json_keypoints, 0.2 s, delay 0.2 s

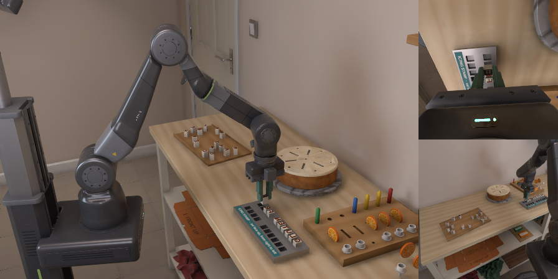R 568 -37 65, 0 0 -100, 96 29 0, 19. Base. Camera 340 -1179 802, 5 91 -42, 100 -7 -4
{"arm": {"points": [567.9, -37.5, 185.0, 549.0, -42.7, 65.0, 586.5, -31.5, 65.0]}, "base": [0.0, 0.0, 0.000]}

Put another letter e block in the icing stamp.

{"arm": {"points": [567.4, -38.1, 174.5, 551.8, -42.2, 54.5, 582.6, -33.0, 54.5]}}
